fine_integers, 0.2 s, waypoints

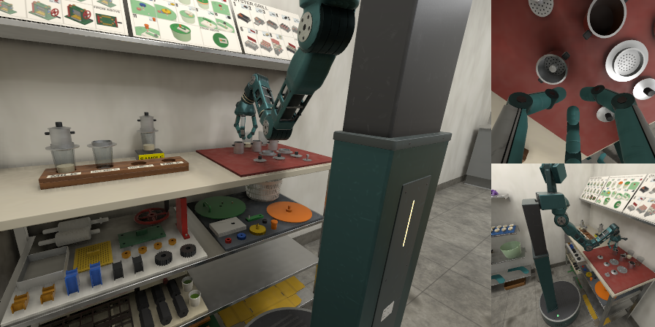R 568 -104 103, 0 -1 -100, -96 -27 0, 23, tips 0 -20 152, 17 10 152, -17 10 153. Base. Camera -342 496 266, 80 -54 -26, -55 -84 3
56840,-10374,10343,24992,-18999,114,2349,0,-2011,15189,1718,992,15188,-1748,1009,15258,0,0,0

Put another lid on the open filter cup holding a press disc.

53842,-10155,9834,24737,-19321,-25,2355,0,-2022,15189,1715,990,15287,-1741,1048,15285,-3,0,-1
